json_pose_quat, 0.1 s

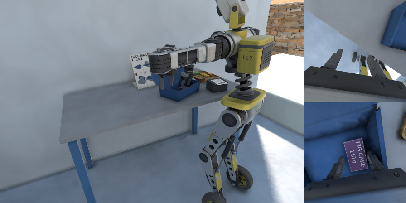R 437 -73 45, 23 0 -97, 0 -100 0, 63. L 303 277 183, 17 0 -99, 0 -100 0, 70. Base. Camera -431 1036 575, 69 -59 -42, -68 -73 -8
{"right": {"position": [0.437, -0.073, 0.045], "rotation": [0.000, -0.993, 0.002, -0.115], "gripper": 0.063}, "left": {"position": [0.303, 0.277, 0.183], "rotation": [0.000, 0.996, 0.002, 0.086], "gripper": 0.070}, "base": [0.000, 0.000, 0.000]}

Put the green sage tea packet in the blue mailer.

{"right": {"position": [0.437, -0.074, 0.095], "rotation": [-0.002, -0.994, 0.002, -0.114]}}
